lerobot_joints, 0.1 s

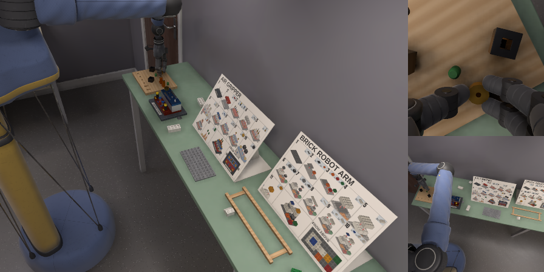R joints 83 8 -111 73 -67 -1 118, 821 59 40, 0 -1 -100, 79 61 0, 14, tips 0 -19 176, 15 17 178, -15 18 178. Torso joints 911. Base. Camera -207 -1364 1004, 54 54 -65, 73 -69 4
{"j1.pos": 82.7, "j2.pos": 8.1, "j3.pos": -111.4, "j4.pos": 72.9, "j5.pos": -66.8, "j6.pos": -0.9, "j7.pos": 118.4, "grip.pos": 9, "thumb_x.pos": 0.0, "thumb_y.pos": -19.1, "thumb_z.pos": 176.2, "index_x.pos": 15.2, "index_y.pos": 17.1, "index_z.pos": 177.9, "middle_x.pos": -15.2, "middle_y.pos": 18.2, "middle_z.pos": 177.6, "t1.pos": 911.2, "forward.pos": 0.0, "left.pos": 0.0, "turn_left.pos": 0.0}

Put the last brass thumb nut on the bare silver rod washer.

{"j1.pos": 83.2, "j2.pos": 8.4, "j3.pos": -111.1, "j4.pos": 73.7, "j5.pos": -67.2, "j6.pos": -0.8, "j7.pos": 118.2, "grip.pos": 0, "thumb_x.pos": 0.0, "thumb_y.pos": -7.8, "thumb_z.pos": 171.9, "index_x.pos": 15.2, "index_y.pos": 7.5, "index_z.pos": 175.0, "middle_x.pos": -15.2, "middle_y.pos": 9.7, "middle_z.pos": 174.7, "t1.pos": 911.3, "forward.pos": 0.0, "left.pos": 0.0, "turn_left.pos": 0.0}
